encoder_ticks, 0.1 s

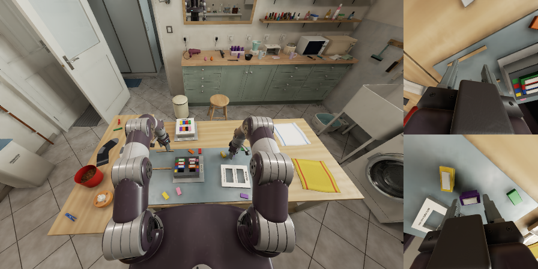R joints 7 54 27 69 0 30 -52, 515 -241 52, 0 0 -100, 71 -70 0, 56. L joints 5 67 6 65 -1 42 -43, 575 237 79, -1 1 -100, -62 -78 0, 56. Torso joints 786. Base. Camera 22 -3 858, 65 -2 -76, -3 -100 0
2123,2658,2358,2835,2053,2387,1454,56,2107,2813,2120,2783,2040,2526,1557,56,786,0,0,2048

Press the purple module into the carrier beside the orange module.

2123,2664,2360,2832,2053,2380,1455,56,2107,2812,2120,2784,2040,2526,1557,56,786,0,0,2048
